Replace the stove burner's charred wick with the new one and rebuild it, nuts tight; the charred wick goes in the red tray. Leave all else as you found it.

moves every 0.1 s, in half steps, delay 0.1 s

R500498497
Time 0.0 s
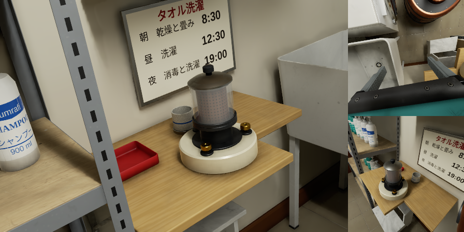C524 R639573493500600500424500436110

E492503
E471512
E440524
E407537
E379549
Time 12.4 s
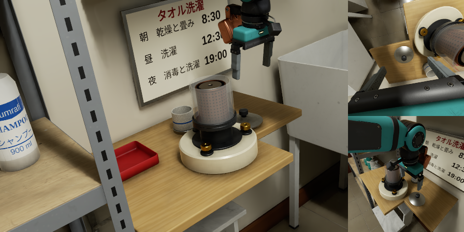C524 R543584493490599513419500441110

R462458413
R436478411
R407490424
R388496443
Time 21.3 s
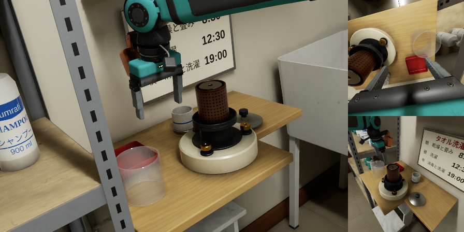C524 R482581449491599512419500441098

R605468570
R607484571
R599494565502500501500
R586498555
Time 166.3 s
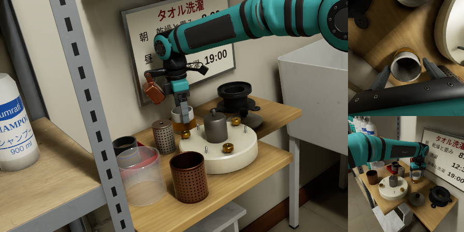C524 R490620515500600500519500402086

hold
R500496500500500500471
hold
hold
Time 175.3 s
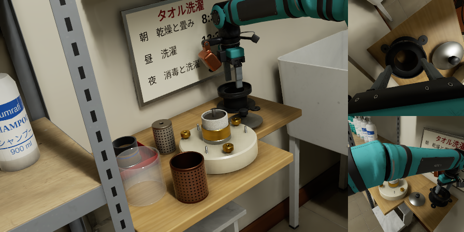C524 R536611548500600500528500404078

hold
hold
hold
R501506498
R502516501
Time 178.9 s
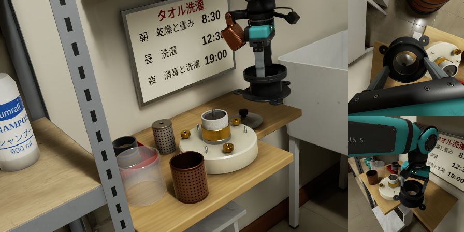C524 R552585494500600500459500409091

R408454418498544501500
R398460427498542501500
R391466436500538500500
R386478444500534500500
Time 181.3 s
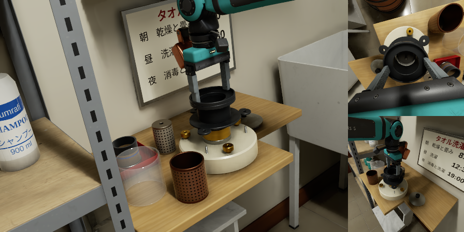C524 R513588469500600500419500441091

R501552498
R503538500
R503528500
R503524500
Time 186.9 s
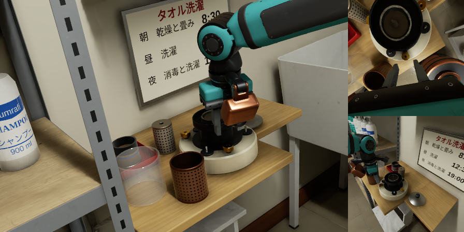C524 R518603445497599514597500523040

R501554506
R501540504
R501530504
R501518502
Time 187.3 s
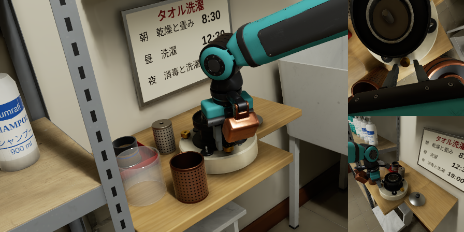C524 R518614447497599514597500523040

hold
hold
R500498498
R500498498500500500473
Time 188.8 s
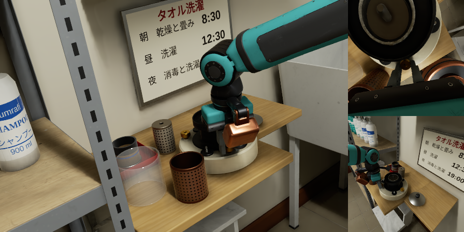C524 R518617447497599514597500523025

R500466500500498500500
R485456503500494500500
R468460505500488500500
R448474510500480500500
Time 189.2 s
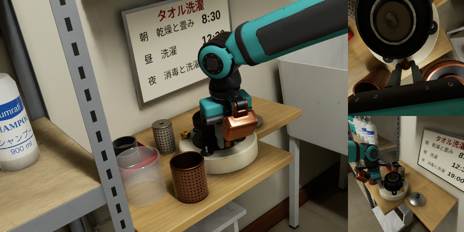C524 R517612447497599514597500525025

R437488512500476500500
R445500510500480500500
R459508507500486500500
R480506503499492502500
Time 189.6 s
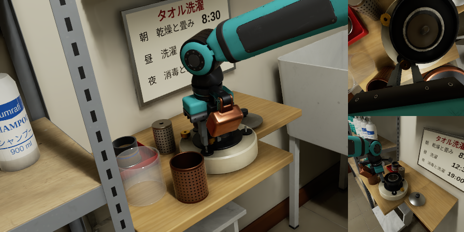C524 R507610449496599513593499537025

hold
hold
hold
R501506498
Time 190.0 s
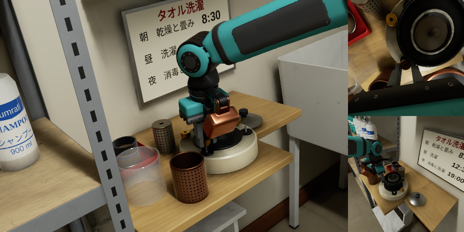C524 R505611450495599513592500539025

R501514498
R501520498
R501518498
R501512498
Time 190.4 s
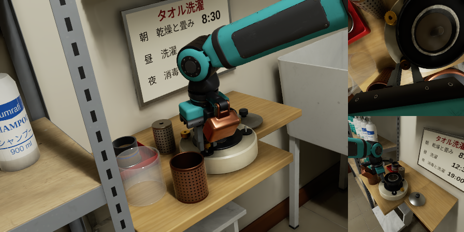C524 R505614450495599513592500539025

hold
hold
R500500500500542500500
R500500500500584500500
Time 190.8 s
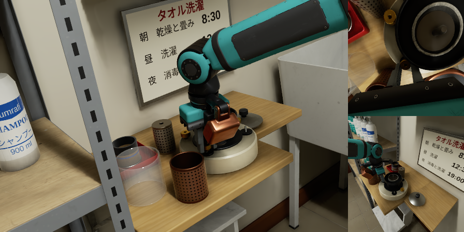C524 R505615450495599513593500538025

R497500501500616500500
R498500502500626500500
R498500502500632500500
R498500502500636500500
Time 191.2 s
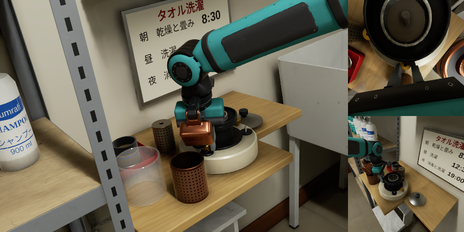C524 R504615450504599513596499473025

R499500503500640500500
R500500504501638502500
R501500504501606501500
R503500502502560501510
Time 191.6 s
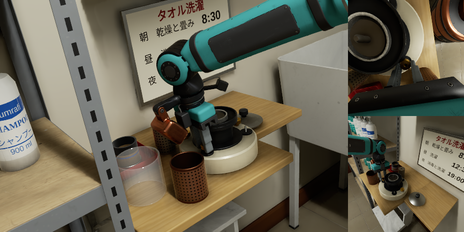C524 R503615450512599507555499416025

R504500500502492501506
R505500498502430501500
R503498497500386500500
R505496496500368500500
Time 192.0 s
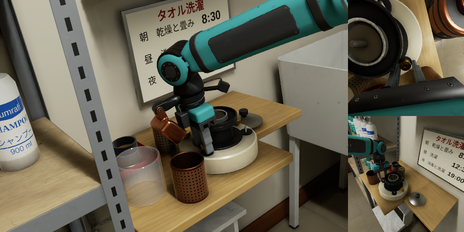C524 R504615450511599507555500416031

R505498497500364500500
R506496498501366502500
R506498499500368500500
R506496500500370500500
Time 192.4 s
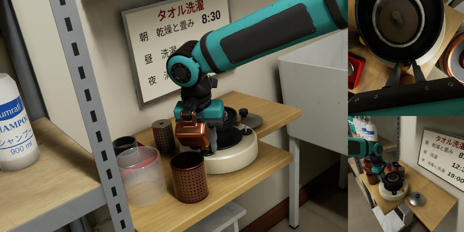C524 R504615450502599513598500481031

R504498502500392500500
R504498500502432500500
R502498501502490501485
R501496498500550500500
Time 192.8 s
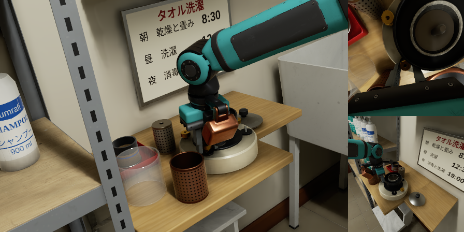C524 R505615450495599513593500537031

R498496499500596500500
R498496499500620500500
R498496500500628500500
R498496500500634500500
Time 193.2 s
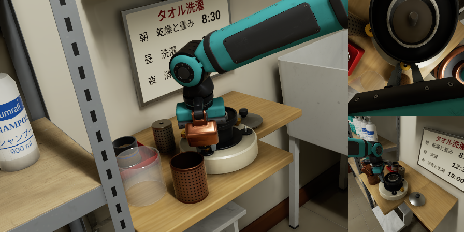C524 R504615450503599513599499484025

R499496502501636502500
R499496503501638502500
R500496503501628502500
R500496503503588500500
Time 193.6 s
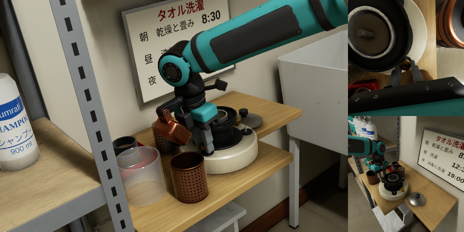C524 R503615450512599507556499417025

R502496501502534501510
R503496499502464501506
R503498497502408501500
R503500497500376500500
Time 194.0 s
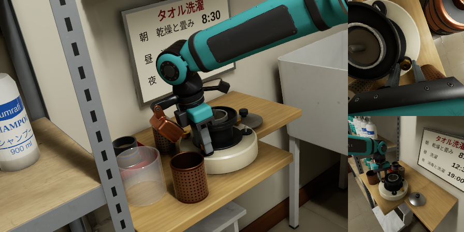C524 R504615450512599506545500411031

R505500496500364500500
R506498497500364500500
R506496498500366500500
R506498499500370500500
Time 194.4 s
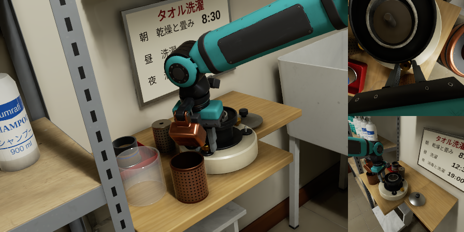C524 R504615450504599513595500470031

R506496501500374500500
R506498500500408500500
R504498501500452500485
R500498500500516500500
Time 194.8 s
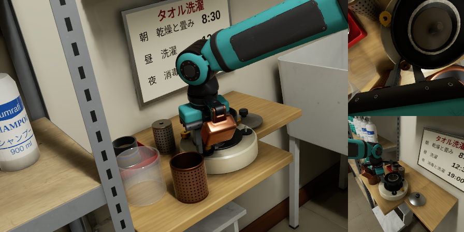C524 R505615450496599513594500535031

R498496499500570500500
R498496499502608501500
R498496500502624500500
R498496500500632500500
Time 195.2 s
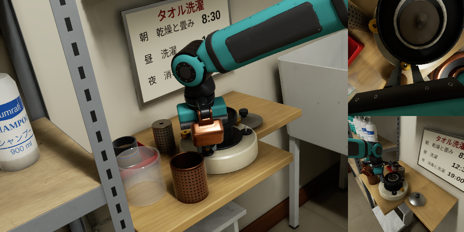C524 R504615450500599514600499506025

R498496500500636502500
R497496503501638502500
R498496504503638501500
R498496504503614500500
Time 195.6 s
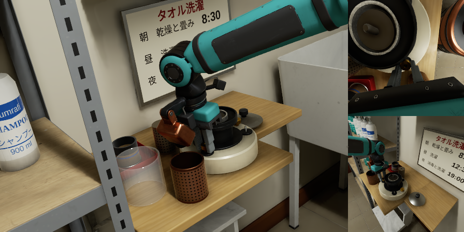C524 R504615450510599509573499432025

R500496503502570501500
R502496501502504501510
R503496499502438501506
R503496497502392501500
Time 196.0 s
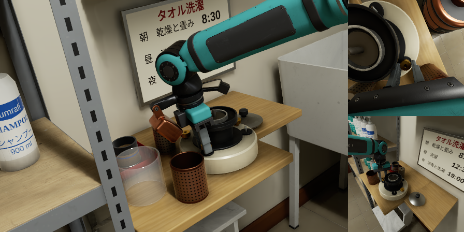C524 R503615450513599505538499407035

R504498495499370502500
R505498496500364500500
R506498497500364500500
R506498499500368500500
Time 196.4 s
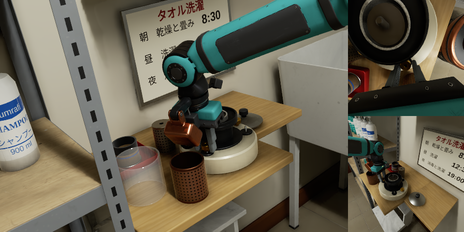C524 R504615450506599512591500458031

R506498500500370500500
R506496499500386500500
R504498500500424500500
R502498500500476500485
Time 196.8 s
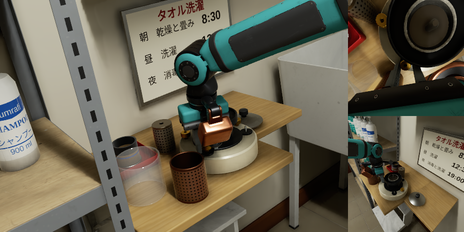C524 R505615450496599513595500530031

R500498500500538500500
R499498497500586500500
R498498499500616500500
R498498500502628500500
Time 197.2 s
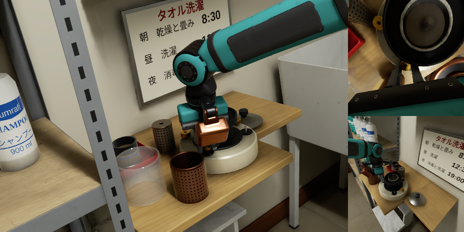C524 R504615450500599514600499508025

R498498500500634502500
R496498501500636502500
R496498502501638502500
R498498504501634502500
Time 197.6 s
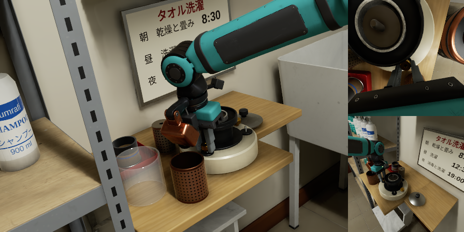C524 R504615450510599510575499434025

R499498501501598501500
R499498502502548501510
R500498500502476501506
R503498499502416501500
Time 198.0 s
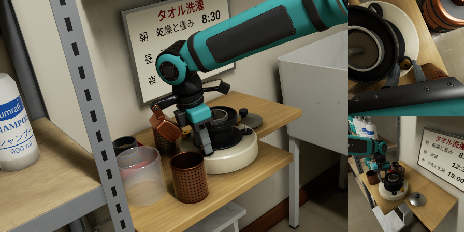C524 R503615450513599504533500406035

R506498496500380500500
R506496494500366500500
R505498497500364500500
R506496498500366500500
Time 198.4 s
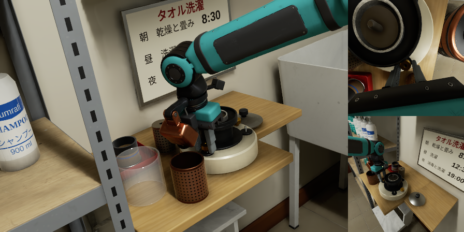C524 R504615450509599511579500439031

R506498499500368500500
R506496500500372500500
R506498500500400500500
R504498501500440500500
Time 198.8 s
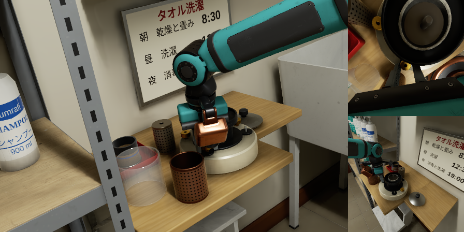C524 R504615450497599513597500523031

hold
hold
hold
hold
R501498498500542500485
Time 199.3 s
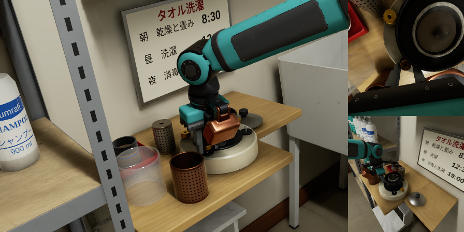C524 R505615450495599513592500539031

R498498499500584500500
R498498499500616500500
R498498500502628500500
R498498500502634500500
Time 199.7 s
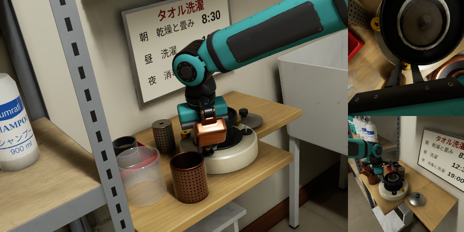C524 R504615450500599513600500502025

R496498503500636500500
R497498503501638502500
R498498504501638502500
R499498504501606501500
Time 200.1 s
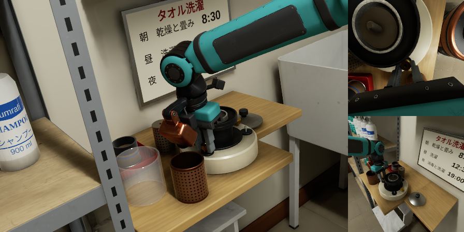C524 R504615450509599510578499437025

R499498502502560501510
R500498500502490501506
R503498499502428501500
R506498496500386500500
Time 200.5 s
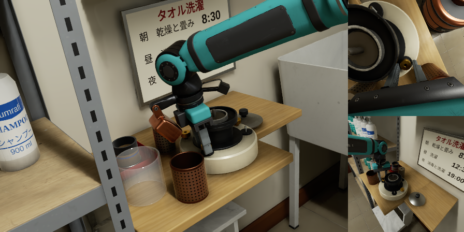C524 R503615450513599505535500406031

R506498497500368500500
R505498497500364500500
R506496498500364500500
R506498499500368500500
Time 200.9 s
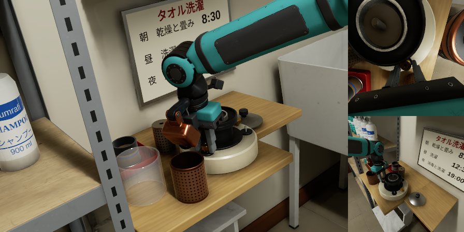C524 R504615450508599511583500444031

R506498500500370500500
R506498499500392500500
R504498500500432500500
R502496501500488500485
